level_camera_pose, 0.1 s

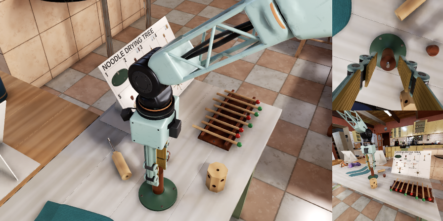R -25 735 556, 0 100 0, 36 0 93, 50. Camera 856, 0 67 74, 100 0 0
R494684389500600500536500593050

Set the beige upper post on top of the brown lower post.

R493677390500600500521500598050
